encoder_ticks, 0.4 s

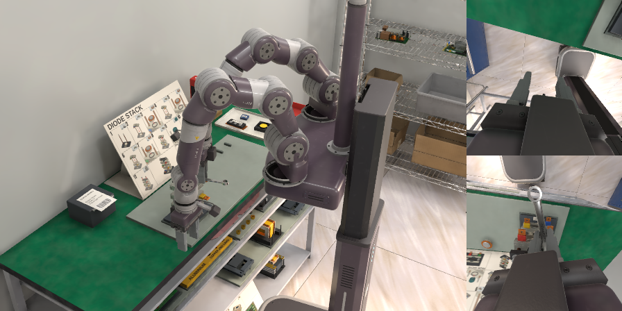R joints -51 38 16 85 0 40 -138, 343 166 209, 0 1 -100, -15 99 1, 13. L joints 41 18 42 108 0 13 -48, 285 388 145, 0 0 -100, -12 -99 0, 52. Torso joints 832. Base. Camera -354 1568 1324, 32 -77 -55, -92 -39 0
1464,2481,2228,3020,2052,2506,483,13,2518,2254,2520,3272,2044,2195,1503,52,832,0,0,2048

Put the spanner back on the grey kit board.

1469,2409,2255,3103,2048,2466,544,0,2351,2172,2485,3330,2052,2256,1143,25,832,0,0,2048
